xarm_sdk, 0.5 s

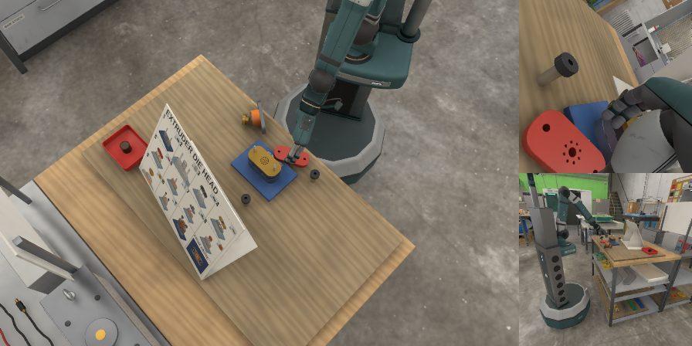R 513 -115 880, 17 -25 -95, 99 2 17, 78, tips 15 1 124, 21 93 125, 4 94 126. Base. Camera 1144 -68 2137, -38 -9 -92, -27 96 1
arm.set_servo_cartesian([512.7, -115.3, 879.9, 170.1, 14.7, 88.7])
arm.set_gripper_position(690)
arm.move_thumb(15.2, 0.6, 124.5)
arm.move_index(21.1, 93.3, 125.2)
arm.move_middle(3.7, 93.7, 125.8)
base.move(0.0, 0.0, 0.0)

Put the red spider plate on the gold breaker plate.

arm.set_servo_cartesian([513.9, -113.6, 874.3, 169.8, 14.6, 88.6])
arm.set_gripper_position(678)
arm.move_thumb(15.3, 2.9, 124.5)
arm.move_index(21.0, 90.3, 125.2)
arm.move_middle(3.7, 91.6, 125.2)
